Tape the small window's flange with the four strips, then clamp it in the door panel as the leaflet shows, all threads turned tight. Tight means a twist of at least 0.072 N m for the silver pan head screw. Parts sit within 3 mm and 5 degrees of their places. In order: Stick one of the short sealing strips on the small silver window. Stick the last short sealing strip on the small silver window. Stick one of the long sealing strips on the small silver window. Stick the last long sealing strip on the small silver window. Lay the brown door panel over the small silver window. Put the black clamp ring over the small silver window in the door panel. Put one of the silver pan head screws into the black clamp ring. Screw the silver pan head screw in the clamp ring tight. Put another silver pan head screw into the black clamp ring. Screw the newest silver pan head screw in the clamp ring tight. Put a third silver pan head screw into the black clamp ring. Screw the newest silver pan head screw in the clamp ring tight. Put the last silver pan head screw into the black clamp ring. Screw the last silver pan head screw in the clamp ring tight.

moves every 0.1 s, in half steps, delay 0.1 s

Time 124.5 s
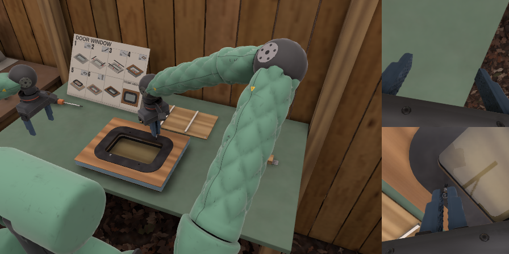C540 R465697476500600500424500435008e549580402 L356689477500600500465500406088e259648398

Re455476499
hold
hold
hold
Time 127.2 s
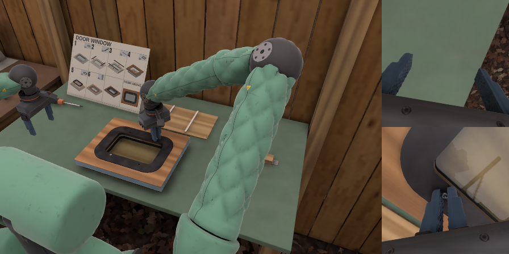C540 R465703475500600500416500446008e548582404 L356689477500600500465500406088e259648398

R501500498500606500500
R501500498500608500500e427460494
R501500498500608500500
R501500498500608500500
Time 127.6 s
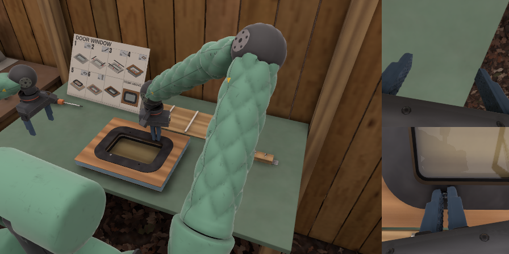C540 R465703475500600500402500521008e537572401 L356689477500600500465500406088e259648398

R503500499502610501500e458486503
R501500498502610501500e485502511
R503500499499608502500e497510514
R501500498499610502500e497512514
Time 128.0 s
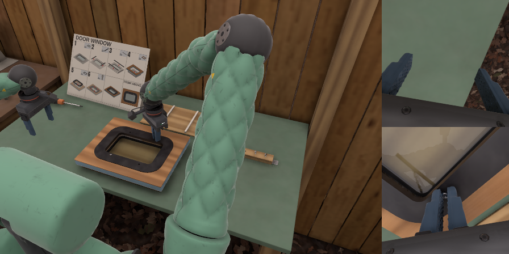C540 R466703475500600500449500586008e528567398 L356689477500600500465500406088e259648398

R501500498502610501500e497512514
R501500498502612501500e497510514
R501500498500610500500e496510516
R501500498500608500500e496512516
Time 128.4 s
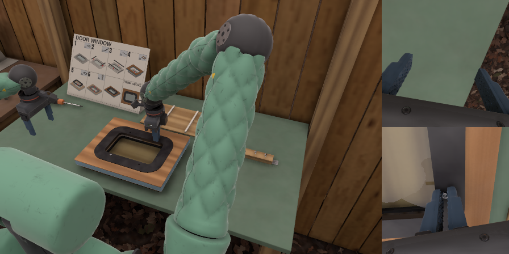C540 R466703475500600500531500595008e528567398 L356689477500600500465500406088e259648398

R501500498502608501500e497512514
R501500498502608501500e497512514
R501500498499610502500e496512516
R501500498499608502500e496512516
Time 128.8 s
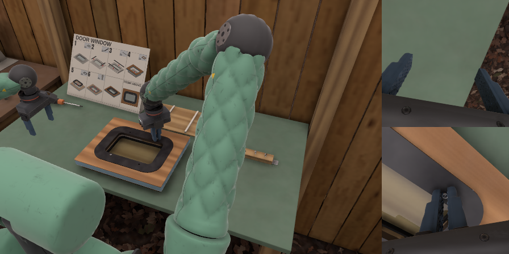C540 R465703475500600500591500542008e528567398 L356689477500600500465500406088e259648398

R501500498500608500500e496512516
R501500498500608500500e496512516
R501500498500608500500e497512514
R503500499500608500500e497512514
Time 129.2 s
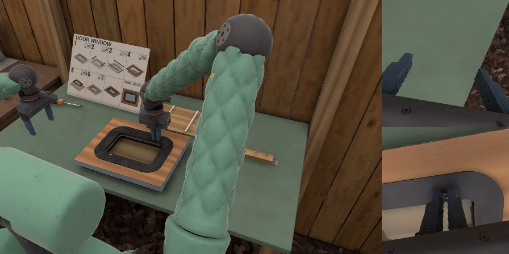C540 R465703475500600500592500462008e528567398 L356689477500600500465500406088e259648398

R503500499502608501500e496512516
R503500499502608501500e496510516
R503500499500610500500e496512516
R503500499499608502500e496514516
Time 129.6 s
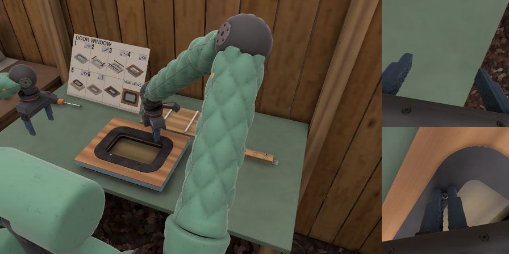C540 R465703475500600501534501406008e528567398 L356689477500600500465500406088e259648398

R503500499499608502500e496512516
R503500499500602500510e496512516
R503496499500562500509e497512514
R503492499500524500500
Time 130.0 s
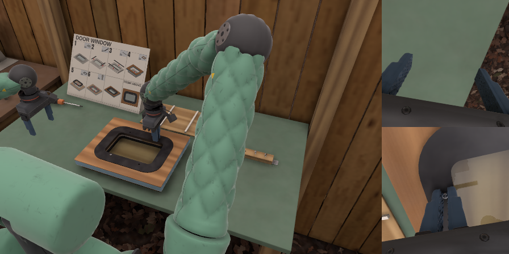C540 R465703475500600500460500408010e528567398 L356689477500600500465500406088e259648398

hold
hold
hold
hold
hold
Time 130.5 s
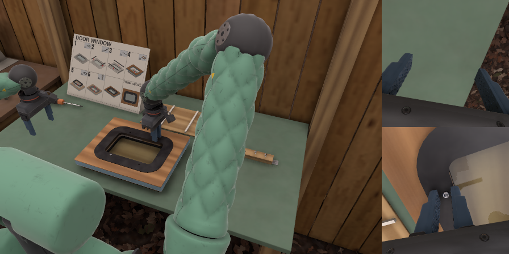C540 R465703475500600500456500410017e528566398 L356689477500600500465500406088e259648398

R501498496
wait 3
R501496498500454500500
R501496498500408500500
R504500500500394500500
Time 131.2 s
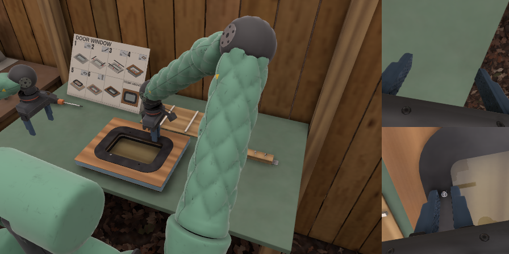C540 R465702475500600500479500402017e531568399 L356689477500600500465500406088e259648398

R503500499500396500500e583580540
R501498498500394500500e589592542
R503498497500394500500
R501498496502394501500
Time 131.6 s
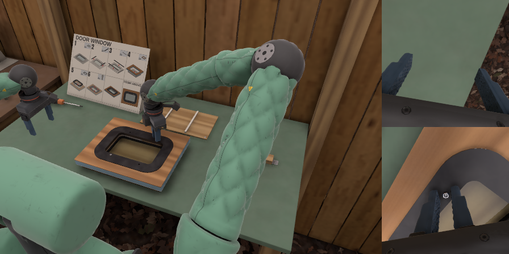C540 R466702475500600500557500418017e550583404 L356689477500600500465500406088e259648398

R499498497502394501500
R499498497500394500500e527556524
R501498498500394500500
R501498498500394500500
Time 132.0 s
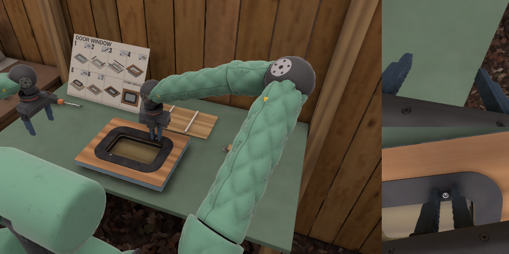C540 R465702475500600500599500484017e560594407 L356689477500600500465500406088e259648398

R503498497500392500500e522550522
R501498496500392500500
R501498498500392500500
R501498498500394500500e512546518
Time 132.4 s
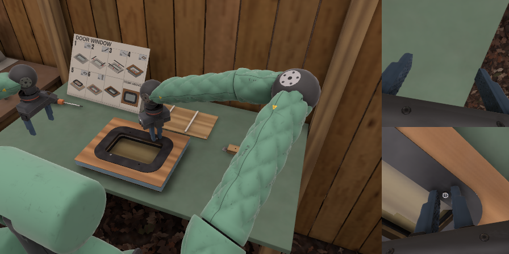C540 R465702475500600500579500561017e566604410 L356689477500600500465500406088e259648398

R501498498500392500500
R501498496500392500500e511542515
R503498497500392500500
R501498496500394500500e507538516
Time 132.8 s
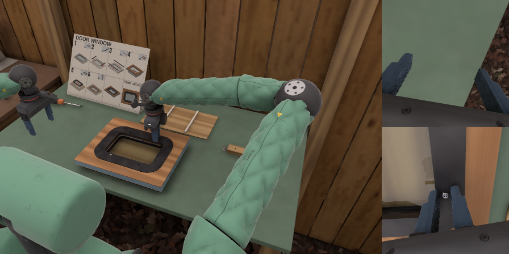C540 R465702475500600500509500600017e570612412 L356689477500600500465500406088e259648398

R501498498500394500500
R501498498500394500500e506536513
R503498499500392500500
R501496498500392500500e504534512
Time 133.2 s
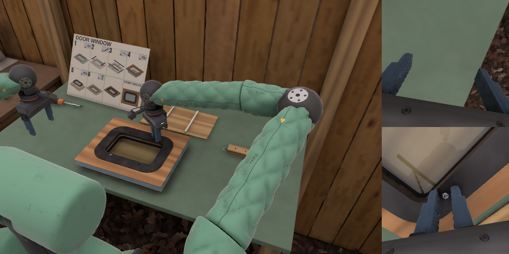C540 R465703475500600500434500575017e573619413 L356689477500600500465500406088e259648398

R501498496500394500500
R501498498500394500500e501534513
R501498498500392500500
R501498498500394500500e497526512
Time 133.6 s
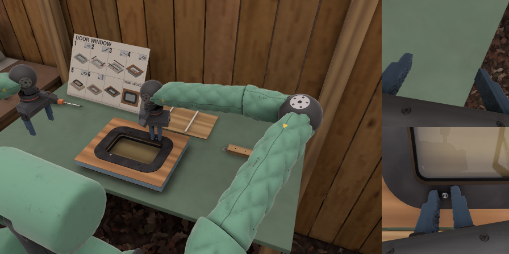C540 R465702475500600500400500504017e575626414 L356689477500600500465500406088e259648398

R501498496500400500500
R501496496500436500500
hold
hold
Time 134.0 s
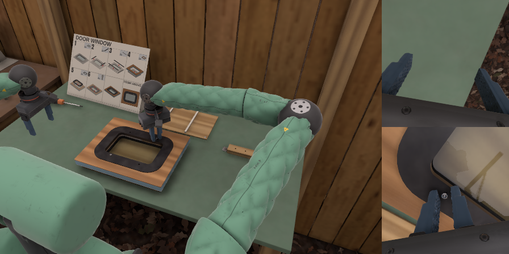C540 R465702475500600500415500448017e576630415 L356689477500600500465500406088e259648398

R503498499500500500483
hold
hold
hold
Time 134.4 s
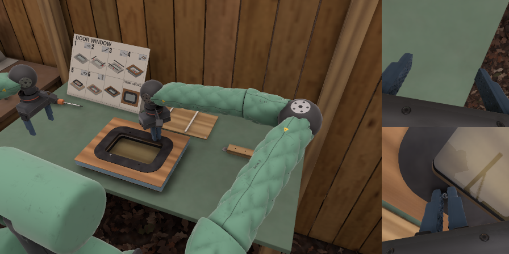C540 R466703475500600500415500448008e576630415 L356689477500600500465500406088e259648398

hold
hold
R501496498500544500500
R501496498500588500500e488484504
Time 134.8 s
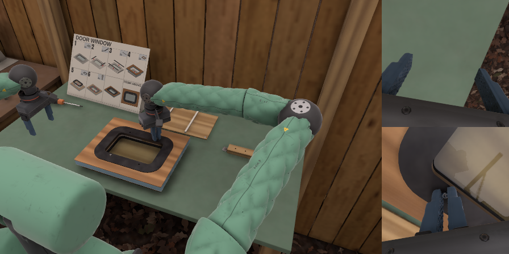C540 R466703475500600500413500452008e576630415 L356689477500600500465500406088e259648398

R501496498502602501500
R501496498500602500500e486480503
R501496498500600500500
R501496498500600500500
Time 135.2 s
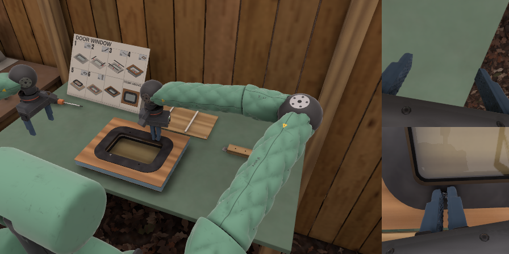C540 R465703475500600500403500526008e575625414 L356689477500600500465500406088e259648398

R501496498502604501500e484476502
R501496498502604501500
R501498498500604500500
R501496498500602500500e481478503
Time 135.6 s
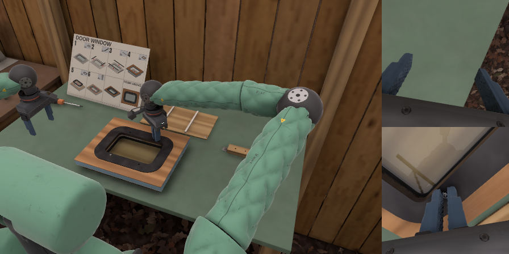C540 R465703475500600500450500586008e573619413 L356689477500600500465500406088e259648398

R501496498500602500500
R501498498502604501500e480474501
R501496498502602501500
R501496498500604500500e478470500
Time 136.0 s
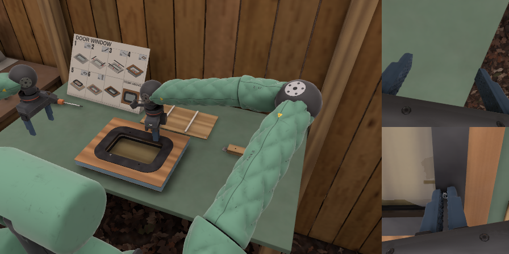C540 R465703475500600500525500597008e570613412 L356689477500600500465500406088e259648398

R501496498500602500500
R501496498500602500500e476472501
R501496498502602501500
R501496498502600501500e472468500
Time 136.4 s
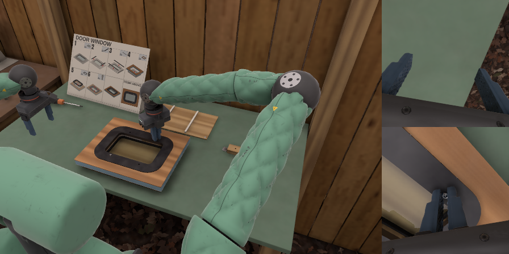C540 R465703475500600500586500551008e566605410 L356689477500600500465500406088e259648398

R501496496500604500500
R501496496500604500500e466466499
R501496498500602500500
R501496498500602500500e460464499
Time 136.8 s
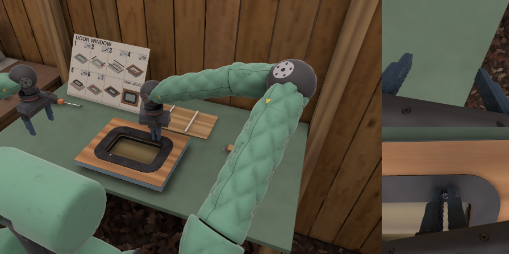C540 R465703475500600500597500476008e561597408 L356689477500600500465500406088e259648398

R501496498500604500500
R501496498500604500500
R501496498500602500500e449458497
R501496498500600500500
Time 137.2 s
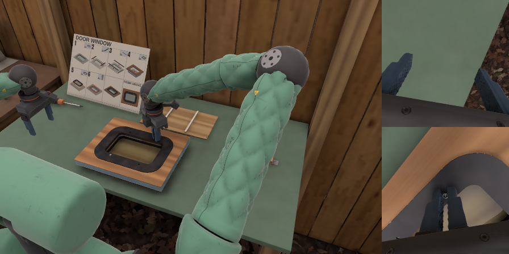C540 R465703475500600500552500415008e553587405 L356689477500600500465500406088e259648398

R501496498500604500500
R501496498502596501510
R501496498502560501509
R501496498500520500500
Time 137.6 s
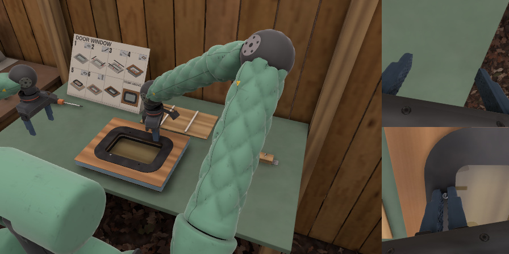C540 R465703475500600500482500402008e542576402 L356689477500600500465500406088e259648398

hold
hold
hold
hold
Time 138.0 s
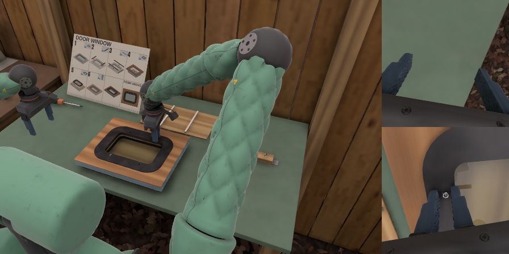C540 R465703475500600500479500402017e540575402 L356689477500600500465500406088e259648398

hold
R501498496500454500500
R501498496500410500500e572578535
R504498500500396500500
R506498500500398500500
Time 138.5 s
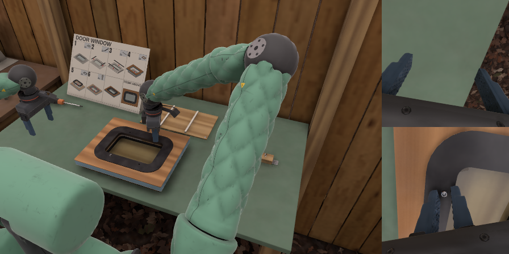C540 R465703475500600500513500401017e549582404 L356689476500600500465500406088e259648398

R499498497500396500500
R498498495500396500500
R500498496502396501500
R503498499502396501500e522550520
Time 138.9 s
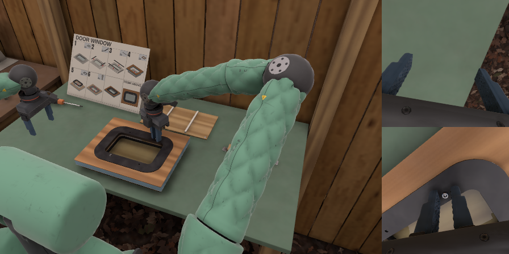C540 R465703475500600500580500440017e559594408 L356689477500600500465500406088e259648398

R504498500500396500500
R501498498500396500500
R501498498500394500500e516548519
R501498496500394500500
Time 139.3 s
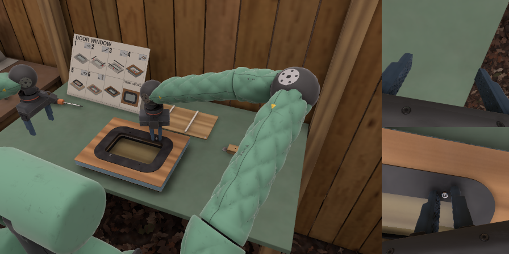C540 R465703475500600500599500514017e566604410 L356689477500600500465500406088e259648398

R501498496500396500500e510542517
R501498498500398500500
R501496498500396500500e509540516
R501498498500396500500
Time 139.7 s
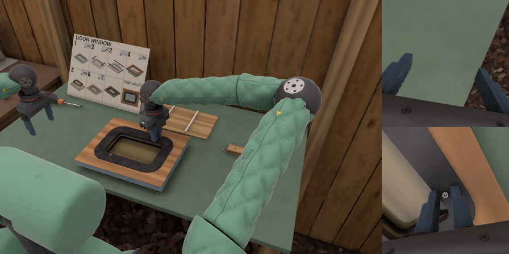C540 R465703475500600500558500581017e570612412 L356689477500600500465500406088e259648398

R501498498500394500500e507538514
R501500496500394500500
R501496496500394500500e506536513
R503498499500396500500
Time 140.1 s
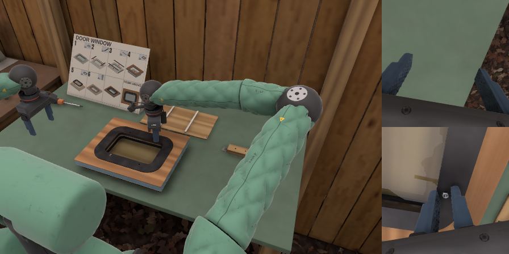C540 R465703475500600500482500598017e572619413 L356689477500600500465500406088e259648398

R503498499500394500500e501532513
R501498498500394500500
R501496498500392500500e499532513
R501498496500394500500
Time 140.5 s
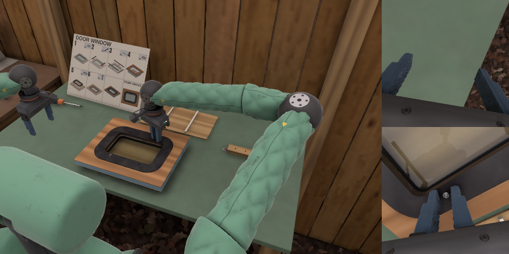C540 R465703475500600500418500557017e575625414 L356689477500600500465500406088e259648398

R501498496500394500500e500528511
R501498498500396500500
R501498498500396500500
R501498498500402500500e498524510
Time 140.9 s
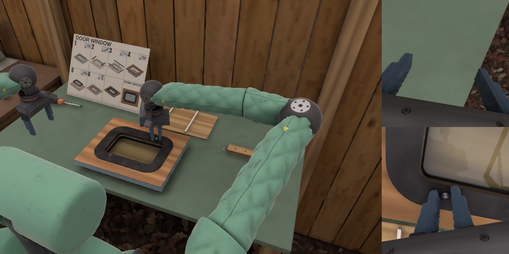C540 R465703475500600500402500480017e576630415 L356689477500600500465500406088e259648398

R503498497500438500500
R501496496500478500500
hold
R501496498500500500483
